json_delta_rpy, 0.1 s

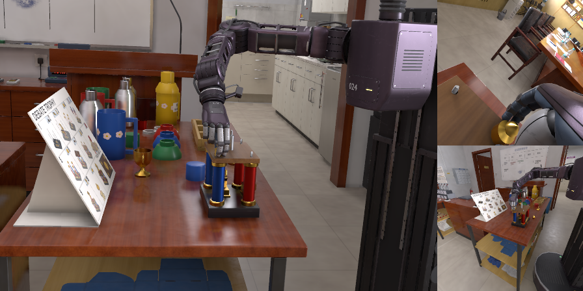R 491 -63 930, 0 -1 -100, 24 97 -1, 29, tips 12 19 104, 20 59 105, 5 60 105, -8 34 55, -18 34 48. Base. Camera 1051 1065 1245, -43 -87 -23, -90 43 5

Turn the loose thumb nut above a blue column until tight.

{"arm": {"position": {"x": -0.4, "y": 0.0, "z": -0.1}, "rotation": {"roll": -0.1, "pitch": -0.1, "yaw": 11.5}, "grip": 0.25, "thumb": {"thumb_x": -0.1, "thumb_y": 2.6, "thumb_z": 0.0}, "index": {"index_x": 0.0, "index_y": -2.4, "index_z": 1.0}, "middle": {"middle_x": 0.0, "middle_y": -2.9, "middle_z": 0.0}}}
